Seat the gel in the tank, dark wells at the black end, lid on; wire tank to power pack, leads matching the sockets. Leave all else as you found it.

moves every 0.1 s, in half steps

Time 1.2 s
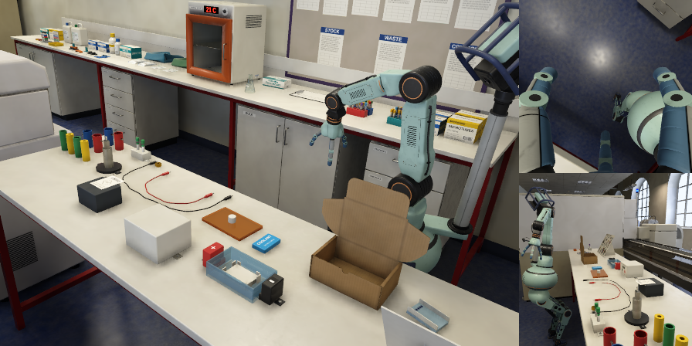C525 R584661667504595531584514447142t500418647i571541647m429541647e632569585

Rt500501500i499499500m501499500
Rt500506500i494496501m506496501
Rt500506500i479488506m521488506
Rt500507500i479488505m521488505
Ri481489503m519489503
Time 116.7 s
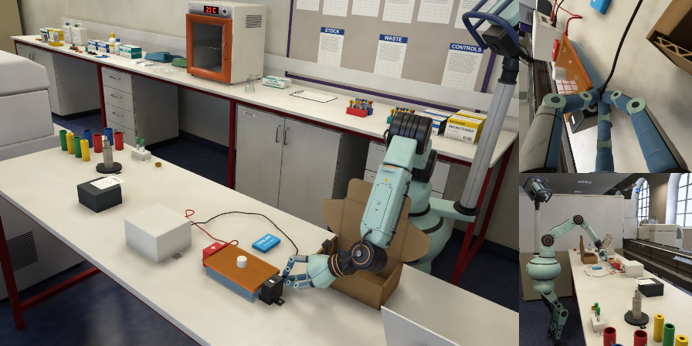C525 R533693493429560537548580463007t500478642i506500646m494501647e606588517

R497500500t500483499
Rt500496502
Rt500501504
Rt500504504
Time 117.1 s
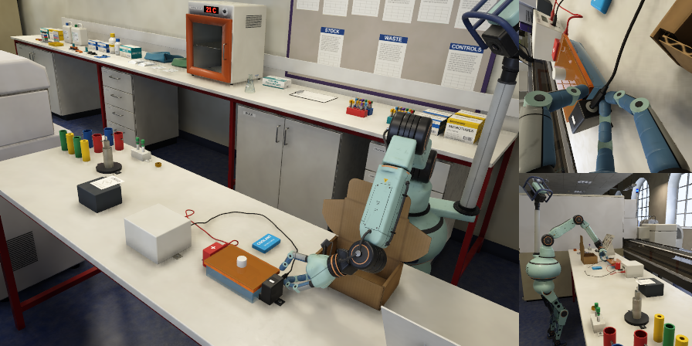C525 R532693493429560537548580463019t500465643i507504647m492504647e606588518

hold
hold
hold
hold
R500502503502498504500t500504501i496498500m504498500
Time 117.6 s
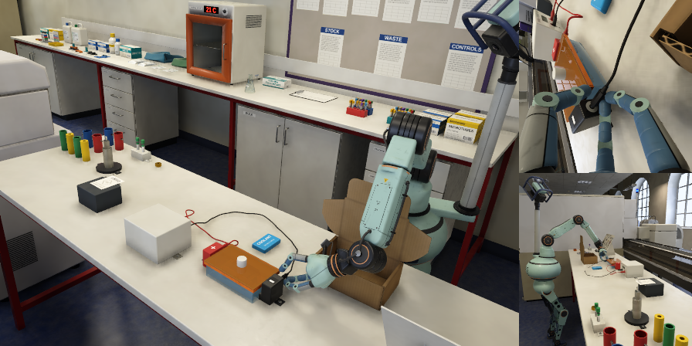C525 R532693493428560536548580464016t500468646i507504647m492504647e606588518

R503504506504496510500
R504506507505494513500t500504500m504499499
R503506508503494514500t500505498i493497496m508496495
R502506507505494513500t500506498i492496495m510496494
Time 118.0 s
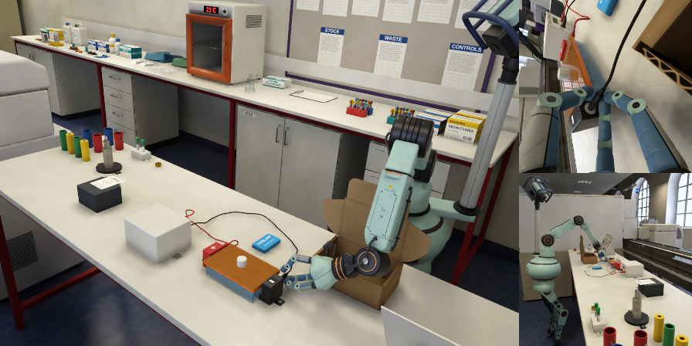C525 R533694494422551535542585468010t500473646i506502647m494502647e607590516

R502506504504496510500t500506498i490495494m511495494
Rt500505499i489496494m512496494
Ri488496493m513495493
Rt500505498i487495493m514495492
Rt500506498i485494492m515494492
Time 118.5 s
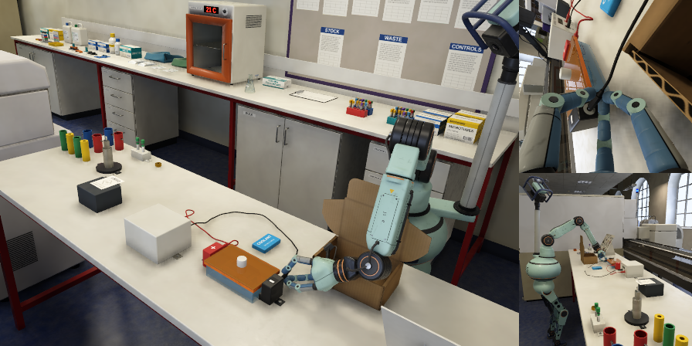C525 R533694494420548535539587470008t500476646i505500647m494500647e607591515

Rt500507497i484494491m516494490
R500500500499500501500t500508497i483494490m518493489
Rt500509497i482493489m519492489
Rt500510497i481492488m520492488
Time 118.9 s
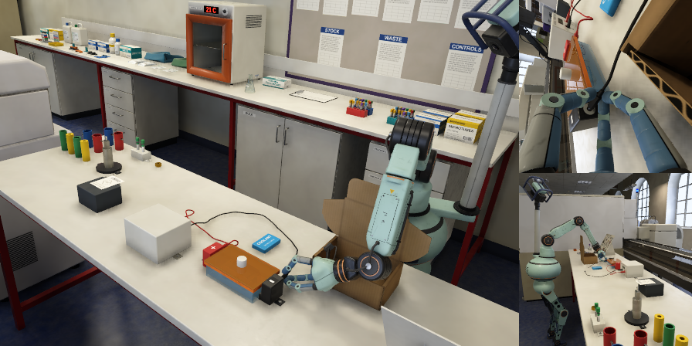C525 R533694494419548534539587469007t500477645i505500647m495500647e607591515

Rt500510496i480492487m521491486
Rt500512495i479491486m522490485
R499500501t500513495i477490485m523490484
Ri476490484m524489483
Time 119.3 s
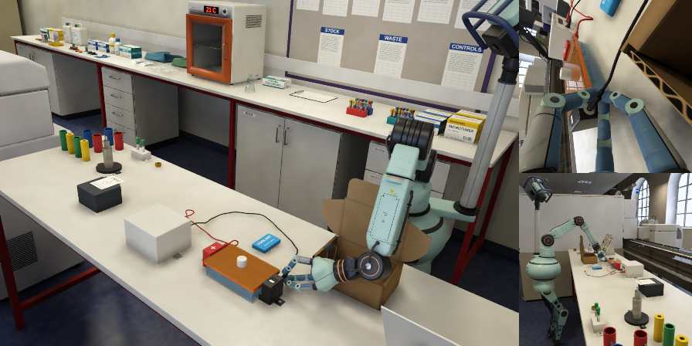C525 R533694494419548534539587469006t500477645i505499647m495500648e607591515

R499498499t500514494i475489482m525489482
R498498496t500515493i475489481m526488481
R496498493i474488480m527487480
R491498489t500516493i473488479m528487479
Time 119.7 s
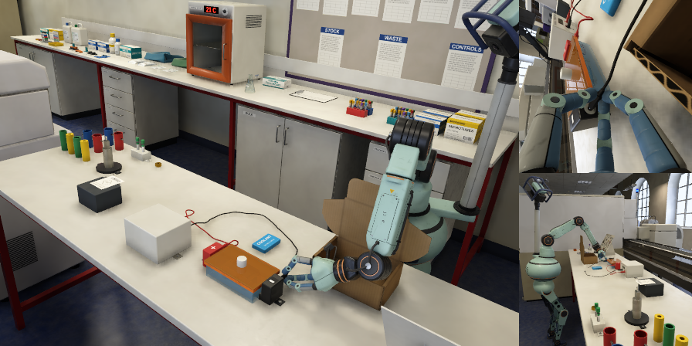C525 R533694494420548535539587469006t500477645i506499647m496500647e607592515

R488498486t500517492i471487477m528487477
R487500485t500518491i470487476m529486476
R484500482t500519491i468486475m529486476
R484500479t500519491i466486474m529485475
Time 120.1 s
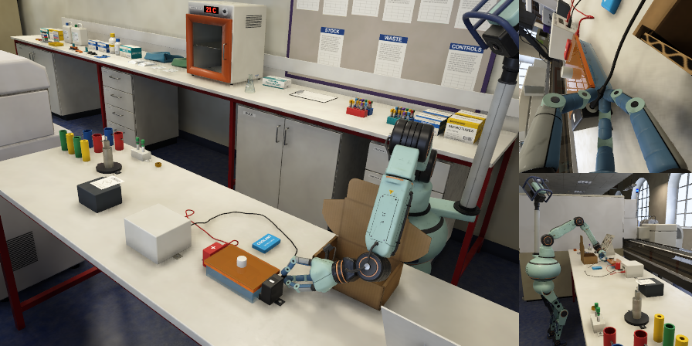C525 R532694492420548535538587469004t500479645i509500649m500499646e606593514

R484500482t500520490i465485471m528485474
Rt500516493i465486473m525486477
Rt500511496i468488477m521488482
Ri467487476m522487481
R490502496t500512495i466486475m523487480
R494502503t500513494i465486474m524486479
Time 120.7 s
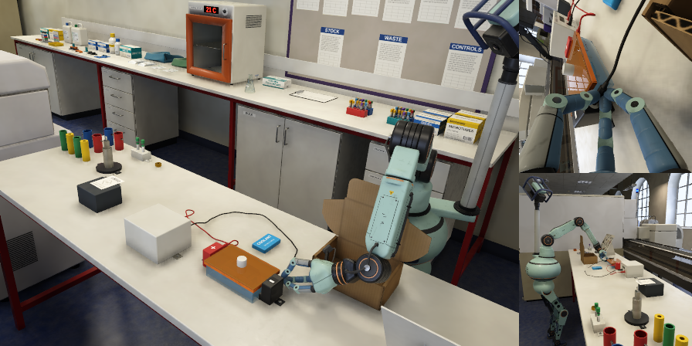C525 R531693491419548535538587469003t500482643i510500649m501499646e606593514

R497502509501498499500t500514493i464485472m525486477
R497502509t500515493i464485471m526485476
Ri463484470m527485474
Rt500516492i462484469m528484473
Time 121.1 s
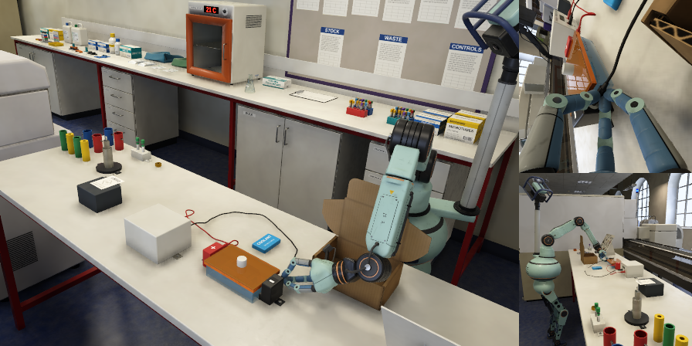C525 R532693492419548534539587470002t500483643i509500649m500499646e607592514

Rt500517491i462483468m529484472
Rt500500498i476491483m515492486
Rt500480500i498504498m493505501
Rt500482499
Rt500480499m495505501
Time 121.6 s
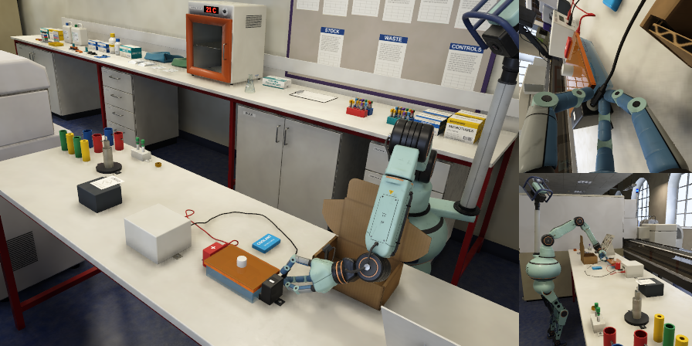C525 R531694492419548535539587470015t500468643i508502648m495502646e606592514

Rt500494502
Rt500502504
Ri499500499
Rt500504502
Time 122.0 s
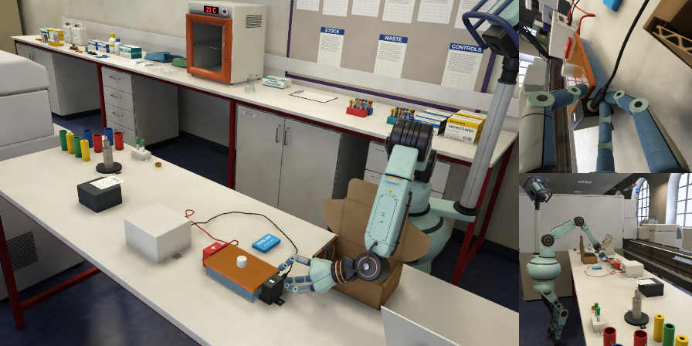C525 R531694492419548535539587470019t500464646i507504647m492504647e606592515

hold
hold
hold
R504502507t500505500i496498500m504498500
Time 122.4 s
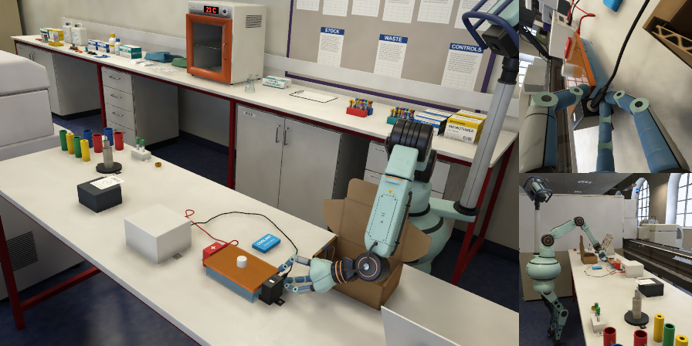C525 R531694492419548535539587470018t500466646i507504647m492504647e606592515

R507504515499498501500
R505504513t500505500
Rt500501500i496499498m503499498
Rt500506498i490496494m509496494
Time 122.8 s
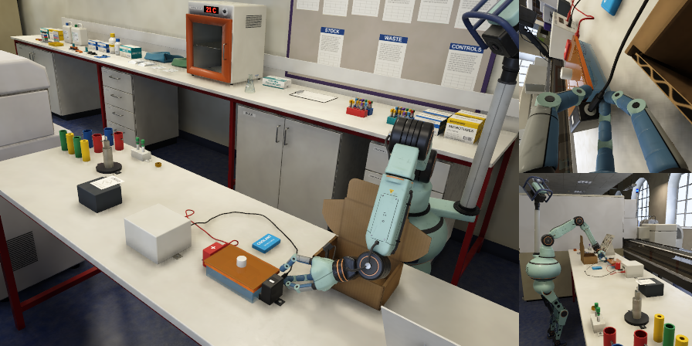C525 R532694495419548533539587470014t500469647i506503648m493503648e607591515

hold
Ri491496495
R500502500
Ri492498495m508498496
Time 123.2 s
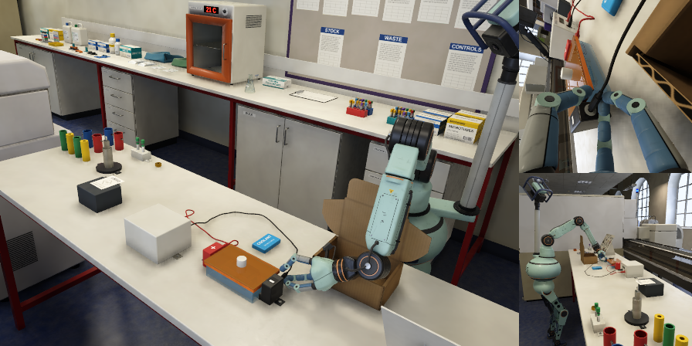C525 R532694495419547534538587470012t500470646i505500647m494501646e607591515

hold
Ri493498496m507498496
hold
Ri493498496
hold
R501502496i494498496m506498496
R501502493
R498500490
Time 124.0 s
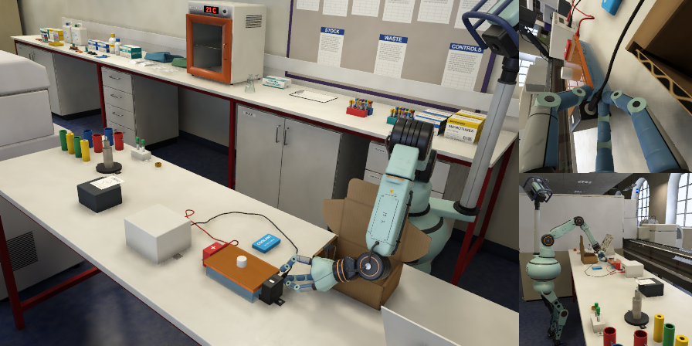C525 R532694494419548534538587470012t500470646i506500646m494500645e607592515

R494500489
R491500489i494499497
R490500490i493498496m507498497
R491500492t500503499i491497495m508498496
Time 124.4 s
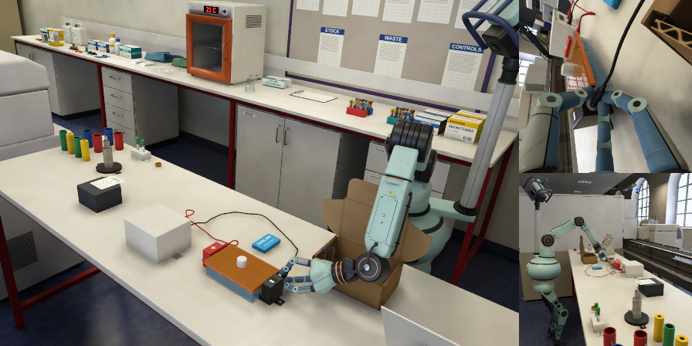C525 R531694492419548534539587470009t500474645i506500646m494500645e606593514

R491498492t500504499i489497495m509497496
R493498493t500505499i488496494m511497495
Rt500505498i486495492m511496494
Rt500506498i483494491m512494493
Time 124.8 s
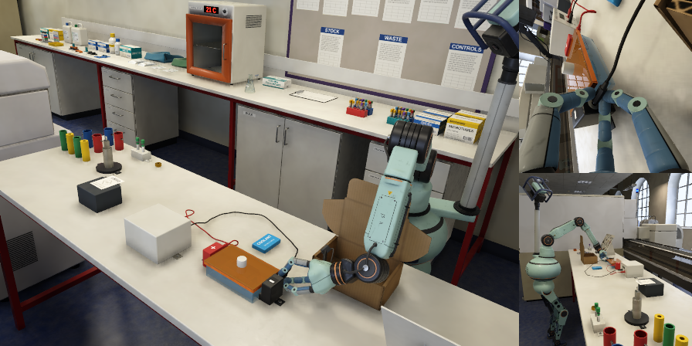C525 R530694491419548534539587470008t500475645i507500646m497501645e606593514

R497500497t500507498i482494490m513494492
Rt500493500i498503499m496504501
Rt500488500i500504500
Rt500484499m497504501
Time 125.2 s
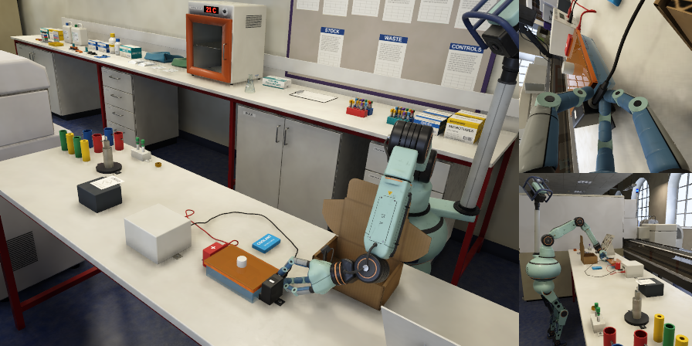C525 R530694491419548534539587470013t500470645i509502647m496502645e606593514

Rt500496500m494504503
Rt500504500m491504505
Rt500507500m488505506
Rt500505500m485505507
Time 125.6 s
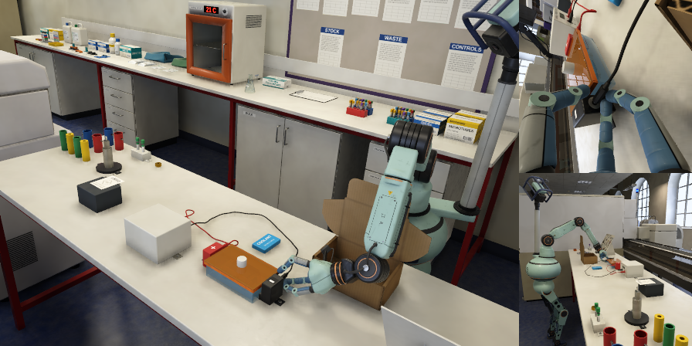C525 R530694491419548534539587470016t500467645i509504647m496504646e606593514

Rm483505507
Ri498500499m481504506
Rm481503505
Rm481502504
hold
Rm481501504
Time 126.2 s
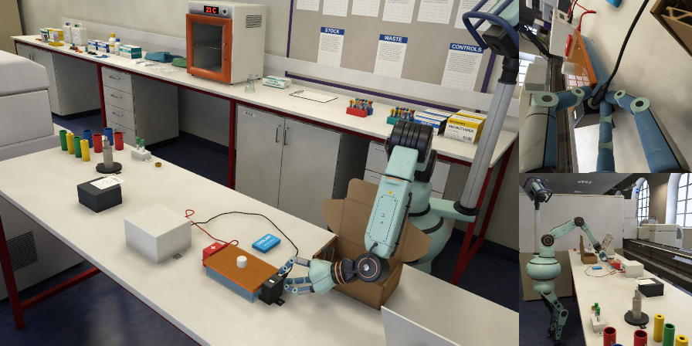C525 R531694491419548534539587470015t500470645i508504647m493504647e606593514

Rt500501502i495498500m501498501
R497502503m503498500
R499504510500502500500t500502501
R500504517t500505500
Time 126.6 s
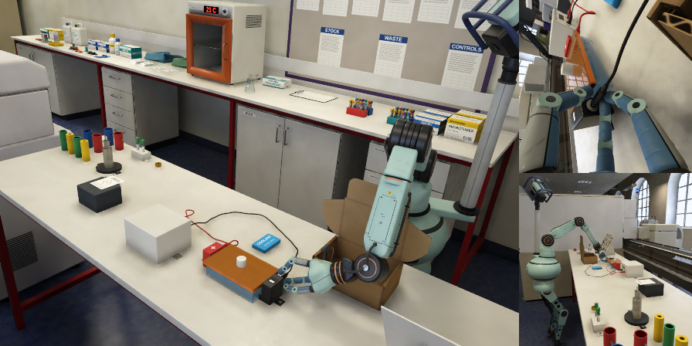C525 R531694492419548534539587470012t500472646i506503648m493503648e606593514

R502502516t500505500m503499499
R503502511t500503499i492496495m507497496
R500502506t500504498i489495493m511494494
Rt500504498i487494493m513494493
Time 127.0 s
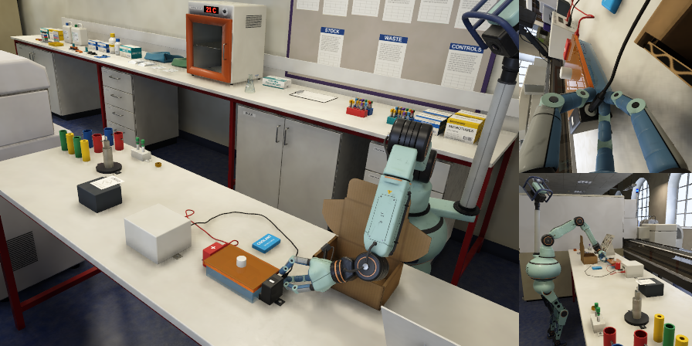C525 R531694494419548534539587470008t500476645i505501647m494502647e606592515

Rt500505499i486494493m513494493
Rt500506498i485494492m514494492
Ri484494491m515493491
Rt500507497i483493490m517493490
Rt500508497i482493489m518492489
Rt500509497i481492488
Rt500510496i480492487m520491487
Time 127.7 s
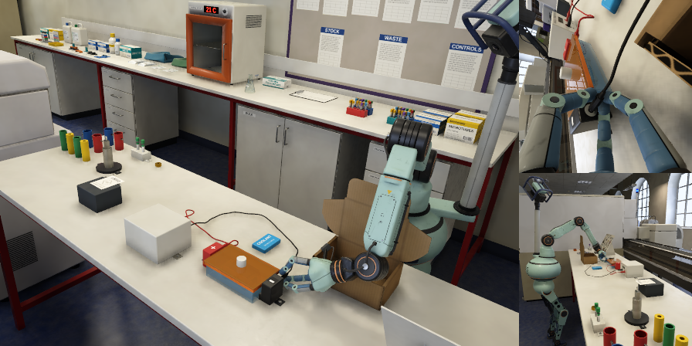C525 R531694494419548534539587469006t500477645i505500647m494501647e606592515

Rt500511496i479491486
Rt500511495i478490485m522490485
R500500497t500512495i477490484
R500500494t500513495i476489483m524489484
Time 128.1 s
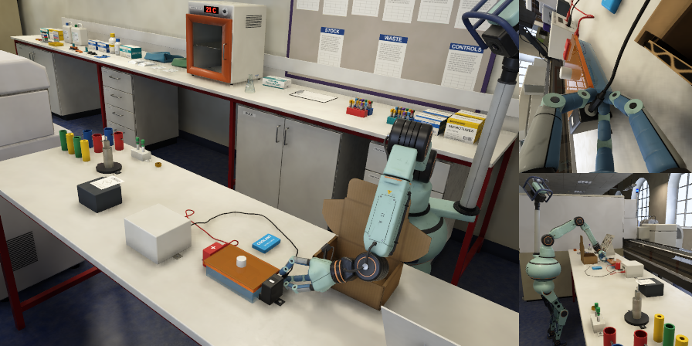C525 R531695494419548534539587469006t500478645i505499647m494501647e606592515

R497500492t500514494i475489482m524489483
R494500489t500515493i474489480m525488481
R491500486t500516493i473488479m526488480
R490498485t500515493i471489478m526488479
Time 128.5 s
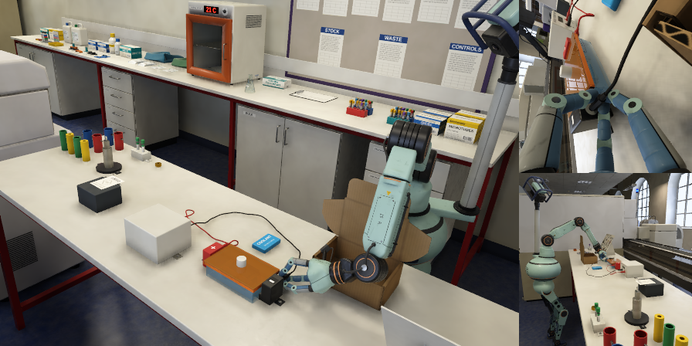C525 R530695493419548535539587469004t500480644i506495647m497499646e606593514

R488498483t500515493i470490478m526488479
R491498483t500515493i468491477m525487480
R494496483t500515492i467492476m522485480
Rt500516492i465492475m521484480
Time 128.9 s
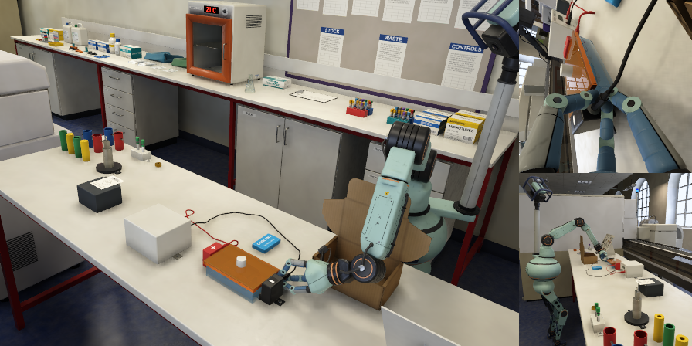C525 R529695492419548535538587469006t500482644i508492646m504501644e605594514

Rt500517491i464492474m523484478
Rt500518491i463491473m523484477
Rt500500498i477499487m505496497
Rt500480499i499512500m488506507
R500496486t500482498m485507508
Rt500481499m480505509
